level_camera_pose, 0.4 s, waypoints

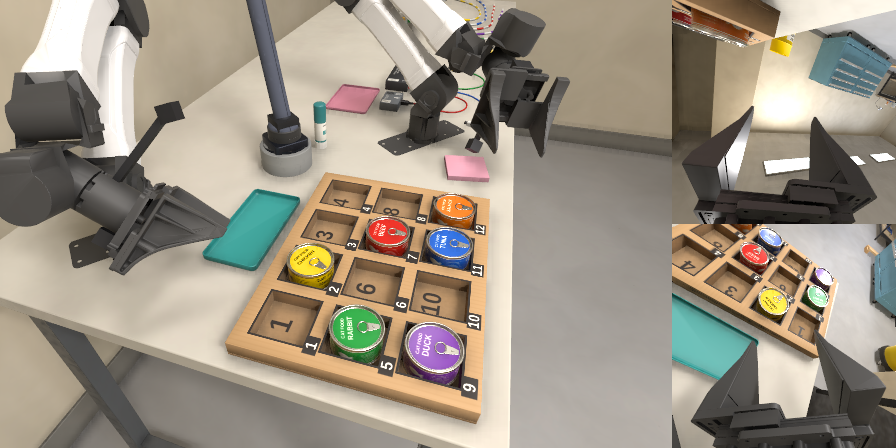R -151 340 406, 82 56 -15, 20 -52 -83, 75. L 291 344 595, 0 15 -99, 100 10 1, 75. Camera 447, 0 64 76, 100 1 0
R462585351582556485520448417075 L573586399500515401600510501075

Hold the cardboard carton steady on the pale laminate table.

R464585352581557486524446419075 L573586399499517401600509500031
